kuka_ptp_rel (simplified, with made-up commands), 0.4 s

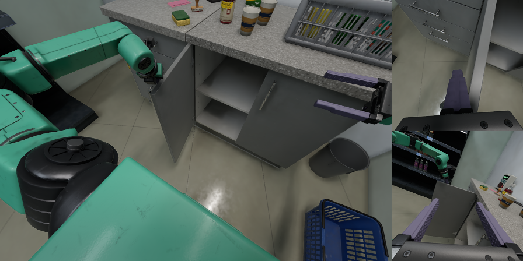R joints 50 35 -19 80 126 -85 104, 527 -84 944, -3 100 -9, 96 6 28, 80. L joints 53 96 -55 106 -111 63 48, 459 436 790, 47 28 -83, 51 -86 0, 0. Torso joints 580. Camera 112 38 1199, 46 29 -84, 53 -85 0

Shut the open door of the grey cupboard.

R: PTP_REL {A1 -0.03, A2 0.07, A3 0.04, A4 0.15, A5 0.04, A6 0.04, A7 0.08}
L: PTP_REL {A1 4.37, A2 -13.66, A3 0.56, A4 3.79, A5 -7.36, A6 10.28, A7 4.94}
L: GRIP(0.1)
